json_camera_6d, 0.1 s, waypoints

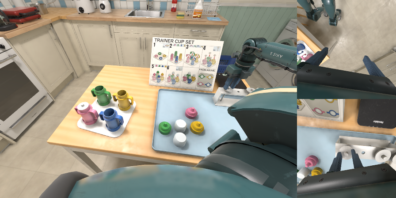R 427 -66 635, 0 71 71, 98 -13 13, 30. L -429 160 57, 0 71 71, -85 37 -37, 110. Base. Head -32 45. Camera 525, 0 -71 -71
{"right": {"position": [0.427, -0.066, 0.635], "rotation": [-0.188, -0.693, 0.696, 0.982, -0.132, 0.134], "gripper": 0.030}, "left": {"position": [-0.429, 0.160, 0.057], "rotation": [0.526, 0.602, -0.600, -0.850, 0.373, -0.371], "gripper": 0.110}, "base": [0.000, 0.000, 0.000], "head": [-0.554, 0.787]}

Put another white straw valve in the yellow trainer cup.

{"right": {"position": [0.427, -0.067, 0.635], "rotation": [-0.201, -0.689, 0.697, 0.980, -0.137, 0.147], "gripper": 0.002}, "left": {"position": [-0.429, 0.160, 0.058], "rotation": [0.526, 0.602, -0.600, -0.850, 0.373, -0.371], "gripper": 0.110}, "base": [0.000, 0.000, 0.000], "head": [-0.549, 0.786]}
